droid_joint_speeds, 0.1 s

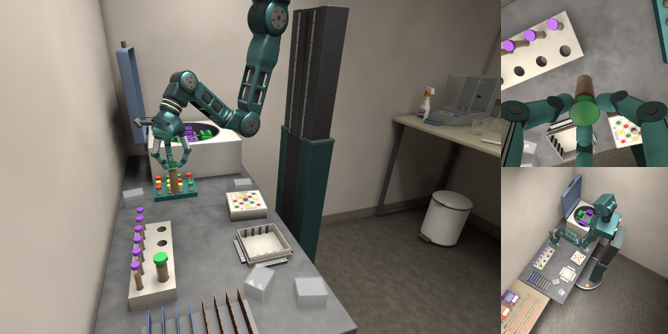R joints -11 8 124 13 -93 165, 437 98 262, 1 1 -100, -85 -52 -1, 28, tips 0 -22 152, 19 11 152, -19 11 152. Torso joints 820. Base. Camera 526 893 610, -37 -83 -42, -92 40 3

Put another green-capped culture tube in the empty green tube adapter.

[0.77, -0.28, 0.64, 0.07, -0.33, 0.04, 0.91, 0.000, 0.000, 0.000, 0.000, 0.000, 0.000, 0.000, 0.000, 0.000, 0.000, 0.000, 0.000, 0.00]
